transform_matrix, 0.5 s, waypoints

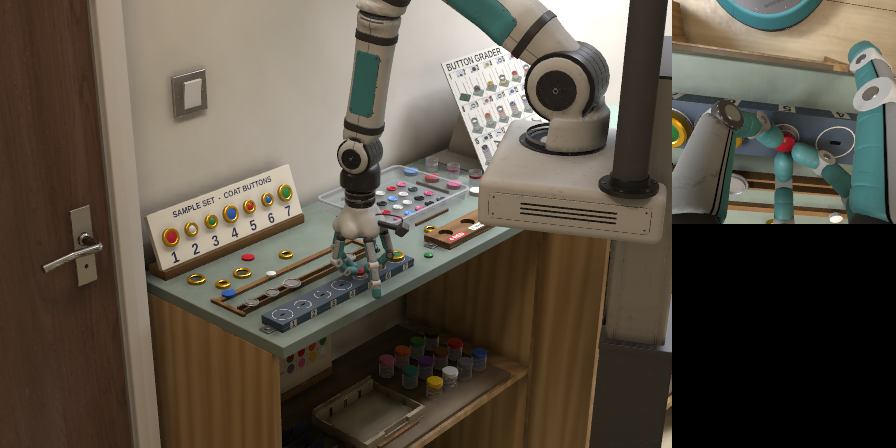R 441 -72 27, 0 0 -100, 95 31 0, 14, tips 0 -15 132, 90 -29 145, 9 12 132, -9 12 133, -100 -32 140. Base. Camera -89 1738 955, 28 -87 -40, -95 -30 -1
matrix: -0.308 0.951 0.000 0.441 0.951 0.308 -0.002 -0.072 -0.002 -0.001 -1.000 0.027; gripper: 0.014; thumb: 0.000 -0.015 0.132; index: 0.090 -0.029 0.145; middle: 0.009 0.012 0.132; ring: -0.009 0.012 0.133; little: -0.100 -0.032 0.140
base: 0.000 0.000 0.000

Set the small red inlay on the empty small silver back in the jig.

matrix: -0.306 0.952 0.001 0.441 0.952 0.306 -0.002 -0.072 -0.002 0.000 -1.000 0.023; gripper: 0.000; thumb: 0.000 -0.012 0.130; middle: 0.007 0.010 0.130; ring: -0.006 0.009 0.131
